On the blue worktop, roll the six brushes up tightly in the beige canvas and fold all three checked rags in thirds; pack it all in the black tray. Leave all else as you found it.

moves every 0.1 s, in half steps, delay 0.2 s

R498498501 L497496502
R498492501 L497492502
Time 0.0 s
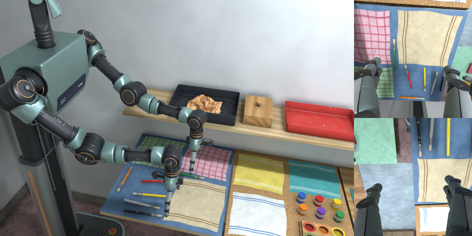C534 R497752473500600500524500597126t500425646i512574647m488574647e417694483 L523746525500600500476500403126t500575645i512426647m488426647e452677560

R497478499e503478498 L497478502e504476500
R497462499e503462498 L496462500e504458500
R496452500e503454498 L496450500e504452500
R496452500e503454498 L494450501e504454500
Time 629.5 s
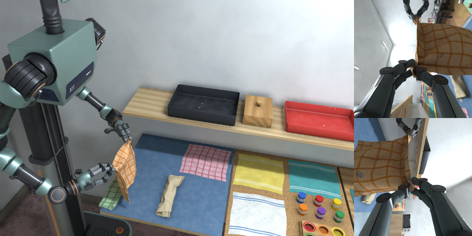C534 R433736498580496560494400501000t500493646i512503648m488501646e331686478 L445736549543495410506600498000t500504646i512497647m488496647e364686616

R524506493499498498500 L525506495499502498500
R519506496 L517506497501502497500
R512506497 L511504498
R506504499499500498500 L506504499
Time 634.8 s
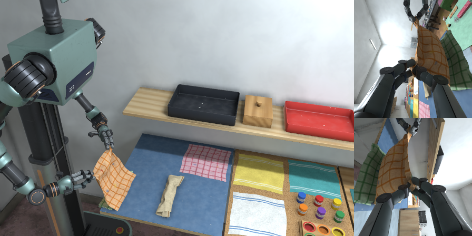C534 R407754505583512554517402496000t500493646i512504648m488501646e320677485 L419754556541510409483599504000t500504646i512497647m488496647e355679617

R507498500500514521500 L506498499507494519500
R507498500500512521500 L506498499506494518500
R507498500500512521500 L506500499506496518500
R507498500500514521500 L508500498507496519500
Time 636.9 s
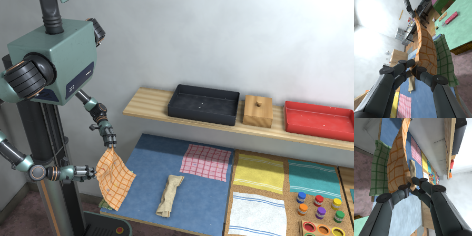C534 R409750505584539537546412489000t500494646i512504648m488501646e312665495 L421750556541531414454588511000t500504645i512496647m488497647e348671619

R503494501 L502494499
hold
hold
hold
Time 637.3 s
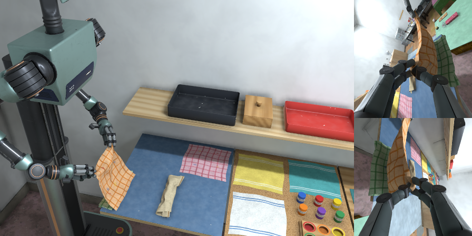C534 R409748505584539537546412489000t500494646i512504648m488501646e311664495 L421749555541531414454588511000t500504645i512496647m488497647e347671619

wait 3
R502498499 L502498499
R500492500 L500492500
R499488498 L498486501
R497488499501500497500 L498488501499500498500
R496492500 L497492499498500497500
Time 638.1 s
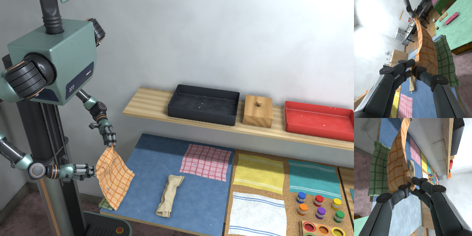C534 R409747505585539537546412489000t500494646i512504648m488501646e310663495 L421748556541531414454588511000t500504645i512496647m488497647e346669620

R496496500500500496500 L496496500500500496500
R494500501497500495500 L494500501500500496500
R492502502499500494500 L492502502499500494500
R492504502499500494500 L492504502498500492500
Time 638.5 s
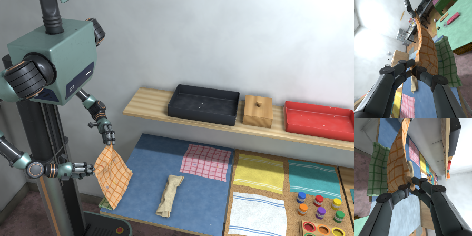C534 R408746505586537537543410489000t500494646i512504648m488501646e310662495 L420746556542530414457590510000t500504645i512496647m488497647e346669620

R492508502498500492500 L492508502498500492500
R492514502498500492500 L492512502499500494500
R494518501499500494500 L494518501499500494500
R496520500499500494500 L496520500499500494500
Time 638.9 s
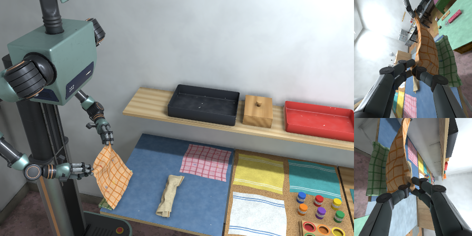C534 R405747506587532536538408491000t500494646i512504648m488501646e311664495 L418747556543526414462592509000t500504645i512496647m488497647e346669619

R498520501499500494500 L497520499499500494500
R500518500500500496500 L500520500498500497500
R502518499498500497500 L502520499498500497500
R502516499498500497500 L502516499500500496500
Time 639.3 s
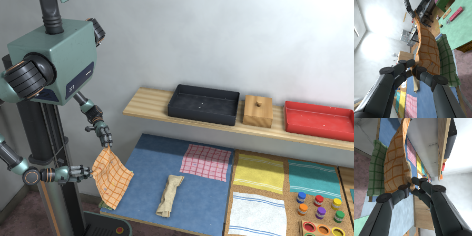C534 R404751506589529536534406491000t500494646i512504648m488501646e313667495 L417752557545523414467594508000t500504645i512497647m488497647e348673617

R502510499 L502510499
hold
hold
hold
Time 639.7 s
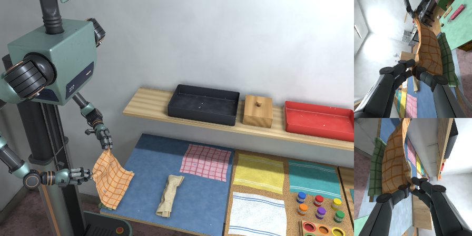C534 R404754506590527535532405492000t500494646i512504648m488501646e315669494 L417755557545521413469595507000t500504645i512497647m488497647e350675617

hold
R504508500 L504506500
R508514498501500502500 L508514498499500503500
R512516497 L511516496
R516514495500500504500 L516514495502500503500
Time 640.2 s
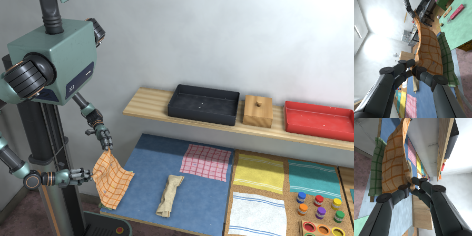C534 R405756506589527535532406492000t500494646i512504648m488501646e316670494 L417756557545522413468594507000t500504645i512497647m488497647e351676616

R520512495 L520512495502500503500
R522510494500500504500 L522510494502500503500
R527510494500500504500 L527510494500500504500
R530510492501500506500 L530508492501500506500
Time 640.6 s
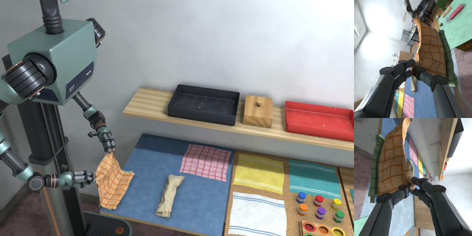C534 R409759505589530536535407492000t500494646i512504648m488501646e318673494 L421759555545524414466594508000t500504645i512497647m488497647e353678615

R534510492501500506500 L533508493501500506500
R534506492503500505500 L533508493501500506500
R532508491502500508500 L533510493502500508500
R532508491502500508500 L533508493502500508500
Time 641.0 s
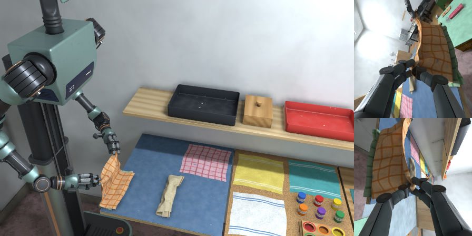C534 R415761503587533536538408490000t500494646i512504648m488501646e321676493 L427761554543526414462592508000t500504645i512496647m488497647e357682615

R533510493501500506500 L533510493502500508500
R533512493501500506500 L532512491501500506500
R530514492502500508500 L530514492501500506500
R528514493502500508500 L528514493501500506500
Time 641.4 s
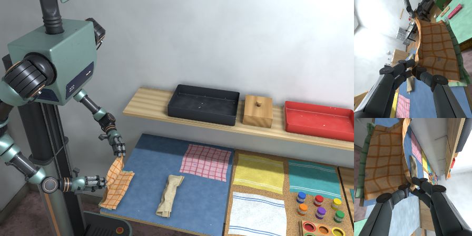C534 R422763502586536537543410489000t500494646i512504648m488501646e324680492 L434764552542529414457590510000t500504645i512496647m488497647e361685613

R522514494501500506500 L522514494503500505500
R516512495500500504500 L516512495503500505500
R508508498 L510506497
hold
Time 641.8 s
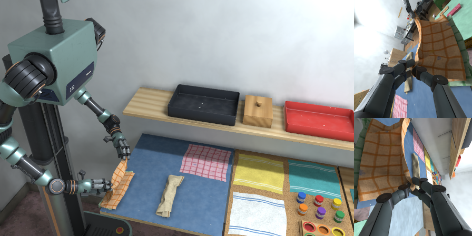C534 R427766500584540537547412488000t500494646i512504648m488501646e328683491 L439767551540532414453588511000t500504645i512496647m488497647e365688612

hold
hold
hold
hold
R508506498501500502500 L508506498499500503500
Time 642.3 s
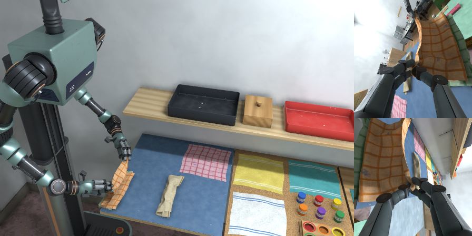C534 R427767500584540537547413488000t500494646i512504648m488501646e328683491 L439767551540533414453588511000t500504645i512496647m488497647e365688612

R514512496500500504500 L514514496500500504500
R514516496501500506500 L516518495502500503500
R512518497 L512518497502500503500
R508516498502500503500 L506516499500500504500
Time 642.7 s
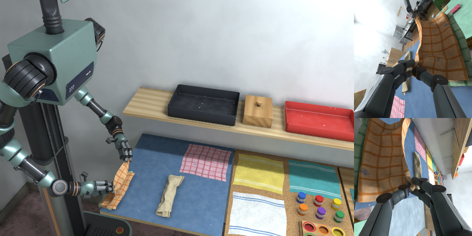C534 R429769500583542537549414488000t500494646i512504648m488501646e330685491 L442770550540534415451587511000t500504645i512496647m488497647e368690611

R503516498500500504500 L504516500500500504500
R502516499 L502516499
R502516499501500502500 L502514499501500502500
R500514500 L500514500
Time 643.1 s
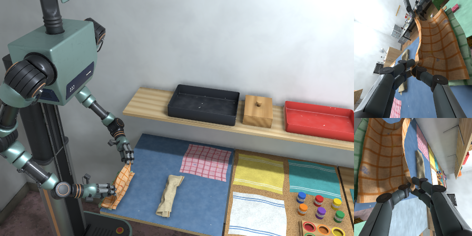C534 R430773499582544537551415488000t500494646i512504648m488501646e333687490 L443773550539535415449585512000t500504645i512496647m488497647e371691610

R496514500 L496514500
R492512502 L492514502
R490510503 L490510503
R492506502
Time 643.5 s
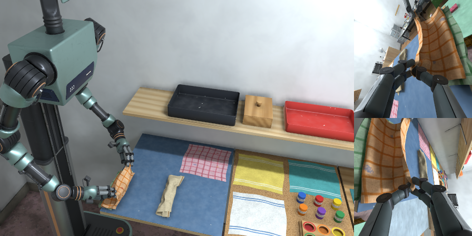C534 R429776500582544538552415487000t500494646i512504648m488501646e335688490 L442777550539535415449585512000t500504645i512496647m488497647e373692609

hold
L500500500
hold
hold
R494504501 L496504500
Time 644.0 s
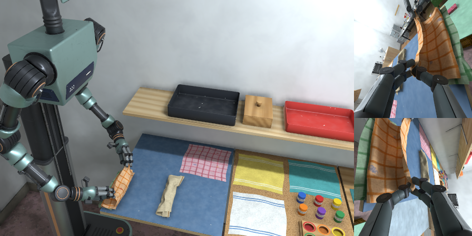C534 R429777500582544538552415487000t500494646i512504648m488501646e335688490 L441777551539535415449585512000t500504645i512496647m488497647e373692609

R488510503 L489510502
R488512503 L486512504
R488512503 L486512504
R488510503 L488510503
R488510503 L488510503
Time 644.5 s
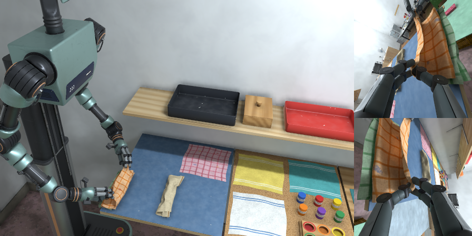C534 R426779500582544538552415487000t500494646i512504648m488501646e335688489 L439779551539535415449585512000t500504645i512496647m488497647e373693609

R486510504 L486510504
R489508504 L488508503
R489506504 L488506503
R489506502 L489506502
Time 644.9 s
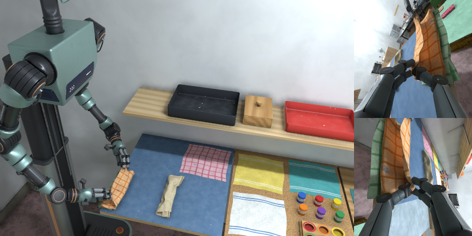C534 R423781501582544538552415487000t500494646i512504648m488501646e335688490 L436782552539535415449585512000t500504645i512496647m488497647e374693609

L494504501
hold
hold
R498502501 L498502501
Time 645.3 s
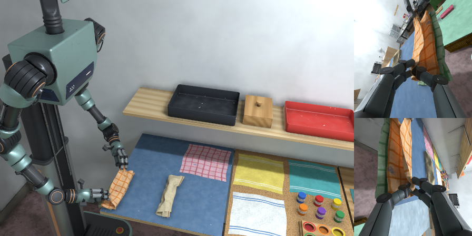C534 R421782502582544538552415487000t500494646i512504648m488501646e335688489 L434783552539535415449585512000t500504645i512496647m488497647e374693609

Lt500484491m500514493
R503496501t500510494i500491494m500496497 L502496499t500491494i500508495m500507495
R510490497t500505497i500497497m500501499 L509490499t500497498i500503498m500503498
R506490490t500491500i500510499m500514501 L510490506t500511500i500490499m500489499
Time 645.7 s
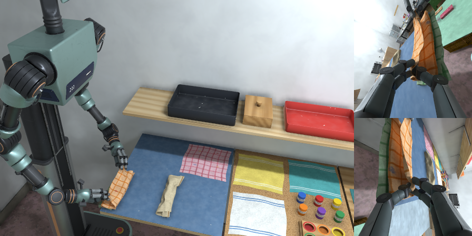C534 R421782502582544538552415487000t500494646i512504648m488501646e335688490 L434783552539535415449585512000t500504645i512496647m488497647e374693609

R501494481t500496500i500503499m500508501 L509492516t500506501i500496500m500495500
R495494471t500487501i500512499m500516501 L509496527t500515501i500487500m500487500
R493496465t500496501i500504500m500505501 L510496533t500505500i500495500m500495500
R492498470t500489500i500511500m500511500 L510496529t500511500i500488500m500489500
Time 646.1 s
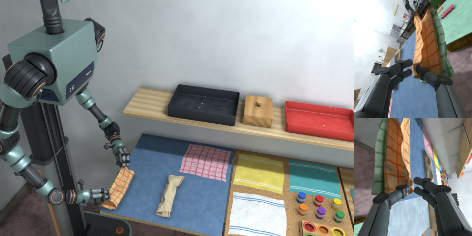C534 R422781498582544538552415487006t500488645i512510647m488511646e334688487 L436781556539536415449585512005t500512646i512490647m488490646e374692611

R495496480t500497500i500504500m500503500 L506498522t500503500i500496500m500496500
R492496491t500490500i500511500m500510500 L498498513t500510500i500489500m500489500
R490498499t500497500i500503500m500503500 L491498505501500502500t500503500i500496500m500496500
R486498504t500492500i500508500m500508500 L484498505t500508500i500492500m500492500
